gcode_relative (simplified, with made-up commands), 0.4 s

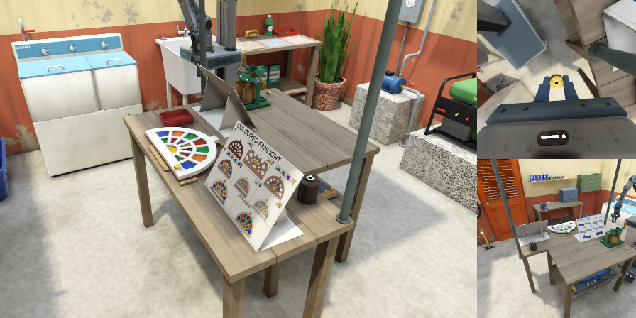R 272 296 139, 1 0 -100, 49 87 1, 25. Base. Camera 1392 2167 870, -52 -67 -53, -80 60 3

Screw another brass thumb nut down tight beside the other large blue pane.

G91 G1 X0.0 Y0.0 Z0.0 A0.0 B0.0 C0.0 S16.3
M100 (base) 127.0 2.9 2.7
